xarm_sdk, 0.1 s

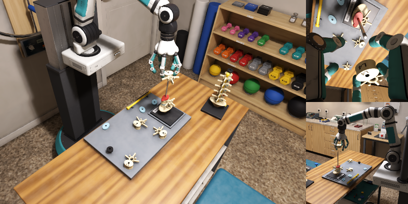R 568 -5 327, 12 -9 -99, 80 -58 15, 80, tips 0 -48 147, 45 -15 147, 29 39 147, -28 38 147, -45 -14 147. Base. Camera 943 -790 921, -35 65 -68, 84 54 8
arm.set_servo_cartesian([568.5, -5.3, 326.8, 171.3, 0.2, 54.0])
arm.set_gripper_position(429)
arm.move_thumb(0.0, -47.5, 146.7)
arm.move_index(45.0, -14.7, 146.6)
arm.move_middle(29.0, 39.3, 147.2)
arm.move_ring(-28.5, 37.9, 146.9)
arm.move_little(-45.0, -14.3, 146.9)
base.move(0.0, 0.0, 0.0)

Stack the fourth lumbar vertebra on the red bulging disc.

arm.set_servo_cartesian([551.7, 18.3, 339.7, 171.1, -0.1, 70.8])
arm.set_gripper_position(348)
arm.move_thumb(0.0, -47.2, 147.1)
arm.move_index(45.3, -14.9, 147.1)
arm.move_middle(19.0, 37.3, 145.2)
arm.move_ring(-18.5, 36.7, 144.8)
arm.move_little(-45.4, -14.3, 146.9)
base.move(-0.2, -0.2, 0.0)
